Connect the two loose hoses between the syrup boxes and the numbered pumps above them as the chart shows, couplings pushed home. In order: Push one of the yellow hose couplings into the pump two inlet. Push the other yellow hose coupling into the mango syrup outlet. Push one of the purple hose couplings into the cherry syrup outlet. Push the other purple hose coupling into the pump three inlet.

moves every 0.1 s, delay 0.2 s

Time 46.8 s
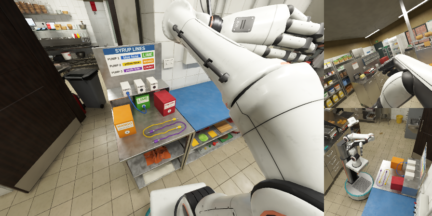C540 R582515345581543539554467423136t521485675i530648677m506649678r482650673l460647646e535534248

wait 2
Ri501500500m501500500r500485502l500497502
Ri503500500m502500500r501441491l502469509
Rm503500500r502416458l509424494
Ri503501500r503428424l511413455
Rr501466433l506444432
Rr501493463l502483451
Rr501500491l499502478
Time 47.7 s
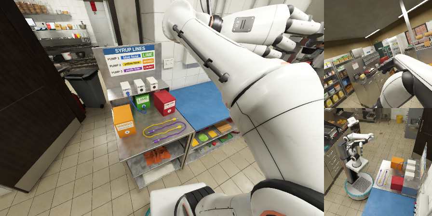C540 R582515345581543539554467423136t521485675i533649677m508649678r484564632l468572640e535534248

Rr501500497l501501495
R501497500l501501496
R500491500l501500497e500491500
R500483500e500482500
R500477499e500478500
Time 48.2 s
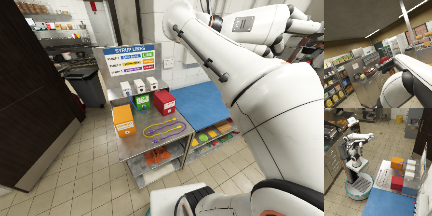C540 R582515345582543539554467423136t521484675i534648677m509649678r486557594l470555587e535534248

R501473499e500478501
R501475500e500479501
R501478500e500479501
R500481500e500480500
R500481500e500480500
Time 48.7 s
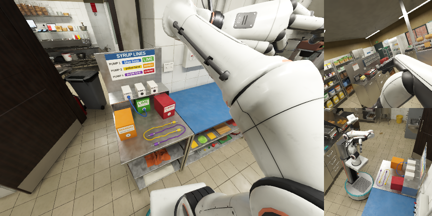C540 R582513345581543539554467423136t521484675i534648677m509649678r486557594l470555585e535534248

R500484500e500480499
R500492500e501485498
hold
hold
R501499500
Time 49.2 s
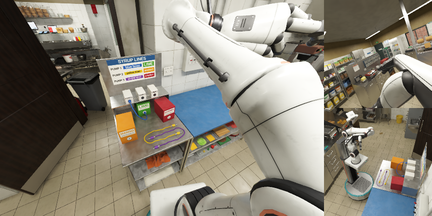C540 R582515345581543539554467423136t521484675i534648677m509649678r486557594l470555585e535534248

hold
hold
B506500505
B520500515
B536500526
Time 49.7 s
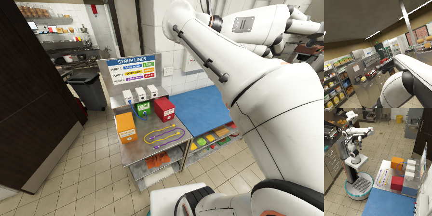C540 R582515345581543539554467423136t521484675i534648677m509649678r486557594l470555585e535534248

B547499534
B551500537
B546500535
B535500527
B521500516
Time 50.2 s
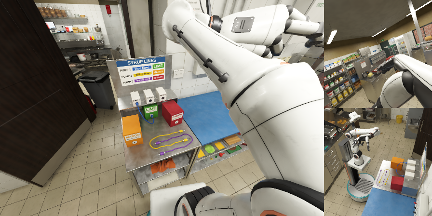C540 R582516345581543539554467423136t521484675i534648677m509649678r486557594l470555585e535534247

hold
hold
hold
hold
hold
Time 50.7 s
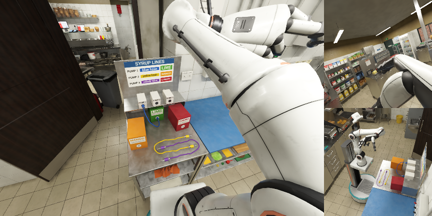C540 R582515345582543538554467423136t521484675i534648677m509649678r486557594l470555585e535534247

hold
hold
R502510506499500501500t500503501i500497501m500497500
R503519513496499501500t500508502i500491501m500492500
R503521516491498503500t500511501i500488500m500488500
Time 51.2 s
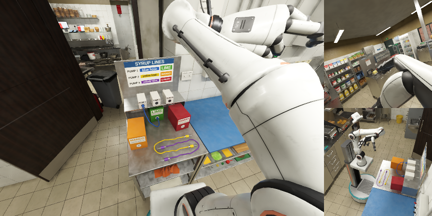C540 R582515345582543539554467423136t521484675i534648677m509649678r486557594l470555585e535534248

R503517513486497505500t500511501i500490500m500488500
R503513510484496507500t500510499i500491499m500488500
R503511509483495508500t500510500i500488500m500488500
R502510509483494507500t500511500i500489500m500488500
R502509508484494507500t500512500i500488500m500488500
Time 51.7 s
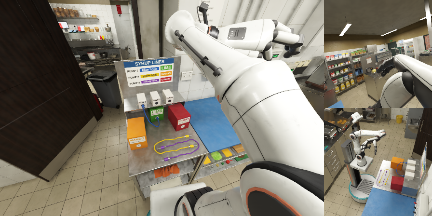C540 R583526351576556532560457432114t522498677i534633678m509634678r486557594l470555585e534533252

R502509508484494508500t500511500i500488500m500488500
R502509508484493508500t500510500i500488500m500488500
R503510508484493508500t500510500i500488500m500488500
R503510508485492508500t500510500i500495500m500495500
R502511509486492508500t500510500i500495500m500495500
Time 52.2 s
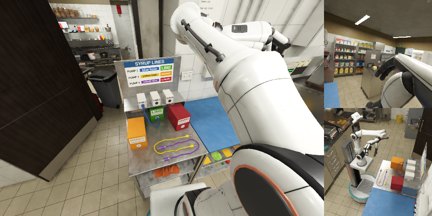C540 R584532356564575519573449454078t522515677i534614678m509615678r486557594l470555585e532533256

R502512508486491508500t500502500i500497500
R502513509486490509500t501516497i499488498m500489497r500501497l501501497
R502514509487490509500t500502500i500499500m500498500r500501500l501500500
R502515510488489508500t500513498i500495499m500494499r500500499l500500499
R502517510488488508500t499494501i501506501m500504502r500500502l500499501
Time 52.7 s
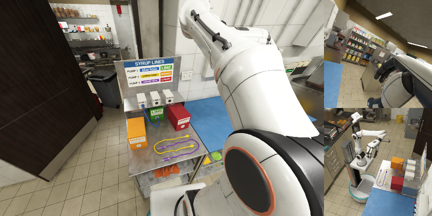C540 R584540360548588504586453481056t522527676i533603678m509605677r486557593l470556584e532533261

R501518510489487508500
R501519510491487508500
R501520510492485508500
R501521510493484508500
R500522510495484508500
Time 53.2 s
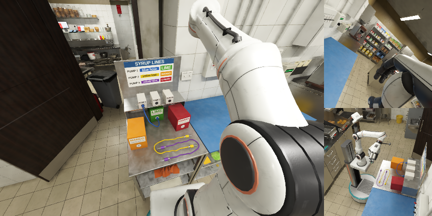C540 R584550365534594492594467510055t521529676i534605678m509605678r486557594l470555584e532533263

R500523511496483507500
R499524510497482506500
R499525509498482505500
R498525509500482504500
R498524509501482504500
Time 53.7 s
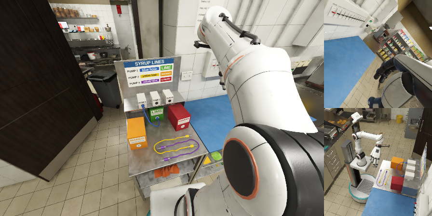C540 R584564371523597488590484542056t521528676i534605678m509605678r486557594l470555584e531533260

R498525508501481504500
R498525508501481503500
R498525508502481502500
R497526507502481502500
R497526507503481502500
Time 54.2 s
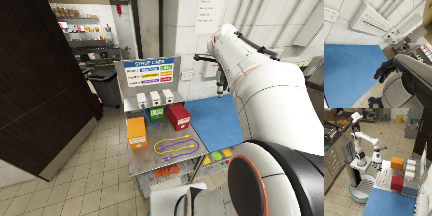C540 R582578376519598493571491570056t521528676i534605678m509605678r486557594l470555584e530533254

R497526507503481501500
R496526506503481501500
R495527506502481501500
R496527506502481500500
R496528506503481500500
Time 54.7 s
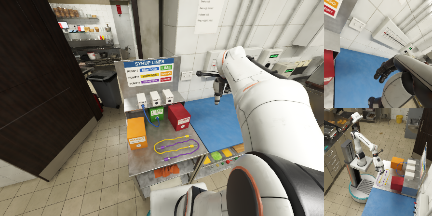C540 R580593381517599501542492591056t521528676i534605678m509605678r486557594l470555584e527534250

R496529505503481500500
R495529505502482500500
R494530506502482499500
R494532506502481499500
R494534506501481500500
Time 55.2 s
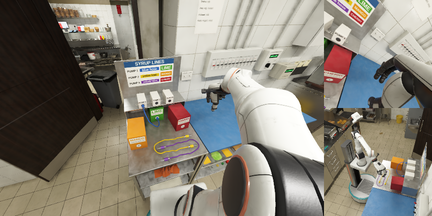C540 R578608385515598510507489599056t521528676i534605678m509605678r486557594l470555584e527533253

R493536505500482500500
R491540505499481500500
R489542505498481501500
R488547506497482502500
R486550505495484504500
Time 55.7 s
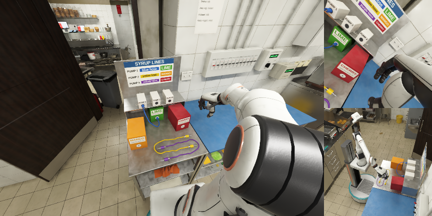C540 R573627389512598514472489596056t521528676i534605678m509605678r486557594l470555584e532533264

R485552504494487507500
R485551503494490510500
R484552500495495512500
R484550498498500512500
R484545496502505507500
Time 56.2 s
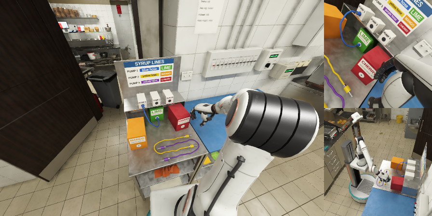C540 R565654391499600507448494585056t521528676i534605678m509605678r486557594l470555584e544537285

R484539495505510502500
R486528494505513495500
R488521495503513490500
R491514496501511489500
R493511497500507491500
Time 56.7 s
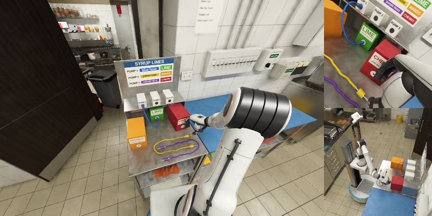C540 R556677390492599509459488590056t521528676i534605678m509605678r486557594l470555584e548541294

R496506497500504494500
R498501498
hold
hold
hold
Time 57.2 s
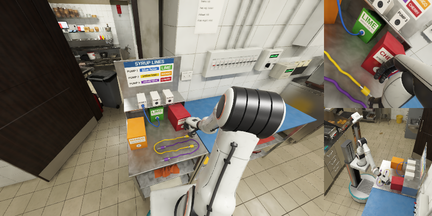C540 R554682389506599509469493595056t521528676i534605678m509605678r486557594l470555584e543539293

hold
hold
R500499499
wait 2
R494504496t500502500i500498500m500498500
R488509493500499500500t500508500i500493500m500492500
R487512492t500513500i500488500m500487500
R489513494500498500500i500488500m500488500
R493514496t500504500i500495500m500494499
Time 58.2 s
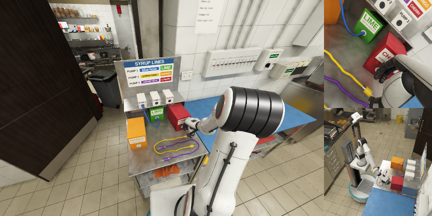C540 R552684387506599509468493594051t521530676i534603678m509602678r486557594l470555584e543539293

R496515497t500502500i500496500m500497500
R499513498t500502500
R500511499t500502499i499497499m500498499r500500499
R500506500t500501500i500499500m501500500r500499500
Rt500503499i499498499m500498499r500500499
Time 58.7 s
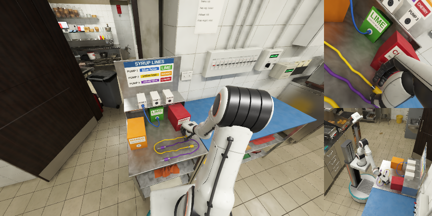C540 R548692385506599509466493594029t521540676i534591678m509591678r486557594l470555584e544542299

R500504500500499500500t501510498i499495499m500496499r500501497l501501497
Rt502517496i499492498m499492497r500500496l501501496
Rt502516496i499493498r500500496
Rm500494498r500500496l501501496
Rt500494502i501504501m501502501r500500504l500500504
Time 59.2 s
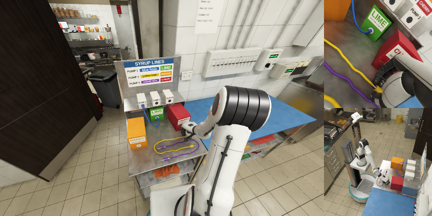C540 R549693386506599508466494594016t521548674i533586677m509586677r486558591l470556582e544542300

Rt501501501i500500501m500498500r500500502l500500502
R500503499t501508498i500496499m500495498r500501499l500500499
Rt501511497i499493498m499493497r500500496
Rt502512497i499493498m500492497r500500496
Rr500501496l501501497
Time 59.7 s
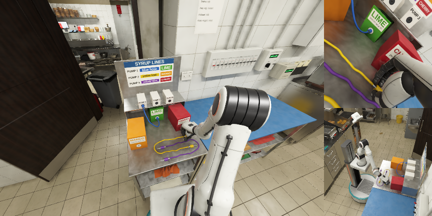C540 R549693386506599509466494594015t521550675i533586677m509587677r486557591l470556582e544542300

Rr500501496l501501497
Rt502512497r500501496l501501497
Rr499501496l500501497
hold
Rm499492497r499501497l500501497
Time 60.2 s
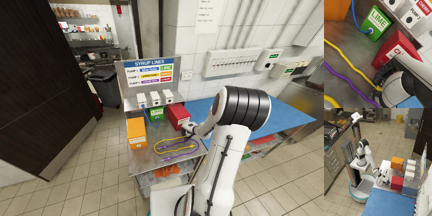C540 R549693386506599509466494594014t521550675i533584677m509586677r486558584l470557576e544542300

hold
Ri499493498r500502498l500501498
hold
hold
R499491500501497500500t502518494i499491497m500489496
R498479500501493500500t502520494i499490497m500488496
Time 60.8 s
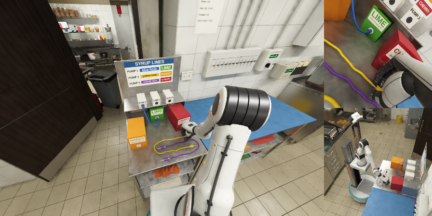C540 R549693386506599509466494594014t521550675i533584677m509586677r486560580l469559572e544542300

R497468501503488500500t502521493
R496464501504484499500i498490497
R494462502505483499500t502521493i498489497m499487495
R492461503506483498500
R489460504508483498500
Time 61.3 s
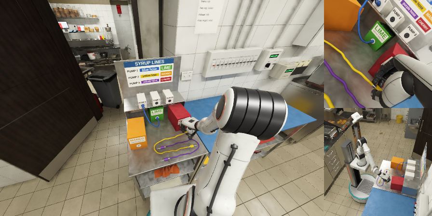C540 R547679387505599515448490585013t522550675i533584677m509585678r486560580l469559572e543539292

R486459505509483498500
R483461506508483498500t502523493i498489496m499487495
R480462507508483498500
R476465507507483497500
R472468508506482497500t502524492i498488496m499486494
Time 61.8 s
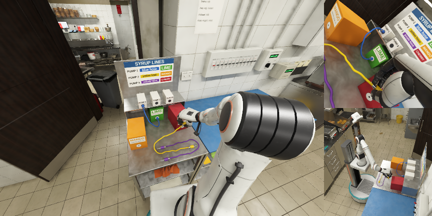C540 R539658391503595532424482562013t521550676i533583678m509585678r486560580l469559572e539535280

R468472508503482497500
R466476507500482497500
R465482506498482496500
R466487505495482496500
R468491504493482496500
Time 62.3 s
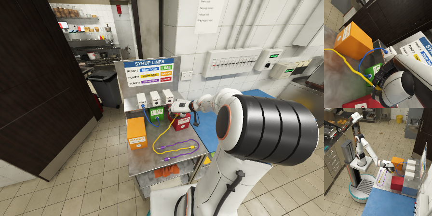C540 R522643395498592539407485532013t521550676i533583678m509585678r486560580l469559572e536534278

R470494504492483496500
R472496503490484496500
R475498503490485496500
R479499503490484497500
R482499503491484497500
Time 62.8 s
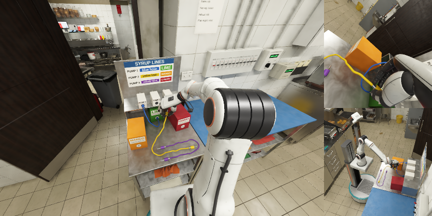C540 R506640397497597524400496502013t521550676i533583678m509585678r486560580l469559572e534537289

R485500505492484498500
R487500506494484498500
R491500509496487499500
R494499510498490500500
R498499506499495500500
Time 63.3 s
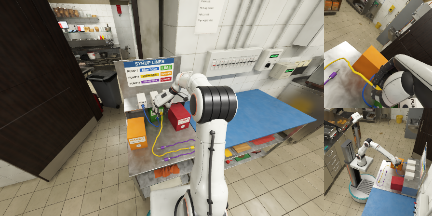C540 R497640399497600509404500472013t521550676i533583678m509585678r486560580l469559572e531545306

hold
hold
hold
R498498511
R496496522500499500500
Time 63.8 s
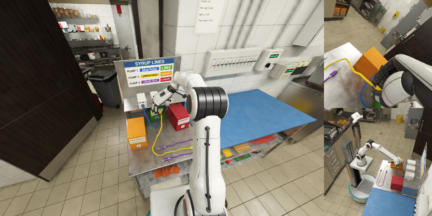C540 R496640401497600508406499466013t521550676i533583678m509585678r486560580l469559572e530549313

R494496529500496500500
R494497529500495500500
R494497527500496500500
R495498522
R497498513
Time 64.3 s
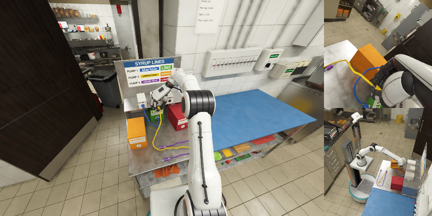C540 R493639414496600507408499461012t521550676i533583678m509585678r486560580l469559572e529558324

hold
hold
hold
hold
hold
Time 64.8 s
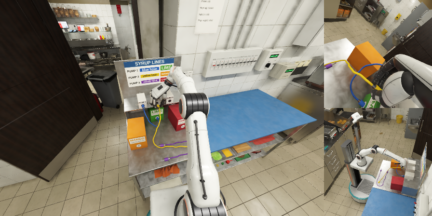C540 R492638419496600507408499460012t521550676i533583678m509585678r486560580l469559572e528565330

hold
R502499498
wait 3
R500500500499499500500
R499500501498498500500
R499500502
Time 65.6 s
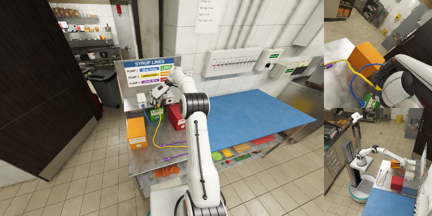C540 R492638419496600507408499460012t521550676i533583678m509585678r486560580l469559572e528565329

R499499502
R499499502
R499499503
R499499503
R499499503
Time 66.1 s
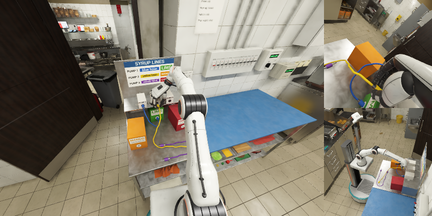C540 R491639421496600505409498459012t521550676i533583678m509585678r486560580l469559572e528568332

R499499502
hold
hold
R501498499
hold
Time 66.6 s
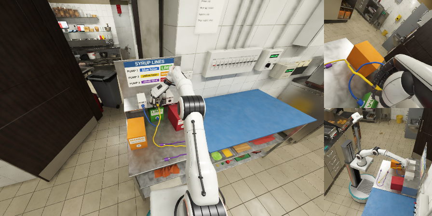C540 R491639422496600505409499459012t521550676i533583678m509585678r486560580l469559572e528571334

R501499499
hold
R500499501
R499499504
R498499506
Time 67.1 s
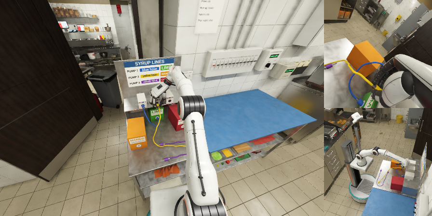C540 R491639422496600505409498459012t521550676i533583678m509585678r486560580l469559572e528571334

R498499507
R497499507502499495500
R496500505504500488500
R494499503505500484500
R494499503506500482500
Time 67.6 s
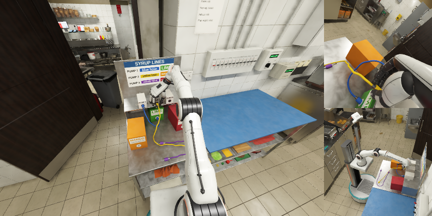C540 R490639426499600506409501458012t522550676i533583678m509585678r486560580l469559572e526576337

R494501504506500482500
R494503503506500481500t500523491i498487495m499485494r499501500
R498503504t499516494i498490497m499489496r499501500l500500501
R502502506500500503500t498511496i499493498m499491497r500500501l501499502
R506501508497500514500t497506498i499496499m500494498r500499503l501499503
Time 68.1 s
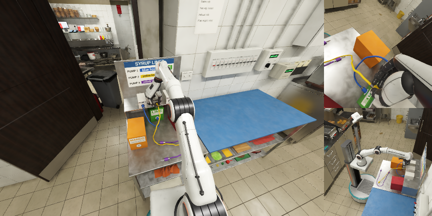C540 R488638427529595514414532460008t525554675i534582677m509583678r486561579l469559572e516574335

R507501509496499518500t496501500i499498499m500496499r500498504l501498504
R507503509496499518500r500498505l501498504
R507504509495500518500
R506504506496501514500t497503499m500498499r500499504l501499503
hold
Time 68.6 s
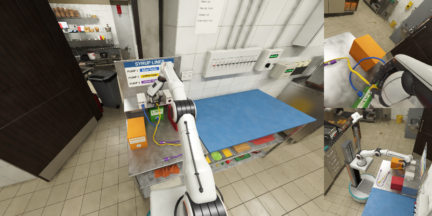C540 R488637429509599509410512458010t525552676i534585678m509581678r486559584l469557576e522581340

R502505501500500502500l501500502
hold
hold
R499504500503500492500
R496505500505500485500
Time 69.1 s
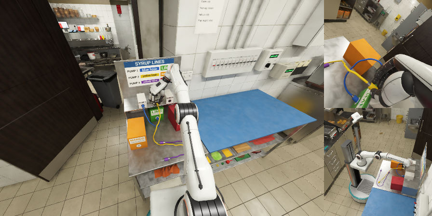C540 R488637430496600505409498459010t525552676i534585678m509582678r486558588l470556579e526587343

R495505499506499481500
R495505500506499481500
R496505500506500481500
R498505501505500484500
R502504502501500497500
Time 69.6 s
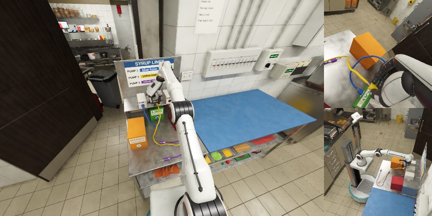C540 R487638430520597512412523459011t525551676i534584678m509581677r486558588l470556580e519581340

R506503504498499510500
R509502505496499517500t498507498m500500501
R509502505495500518500
R509503506495500518500
R507504505496499517500t498504499m499497498
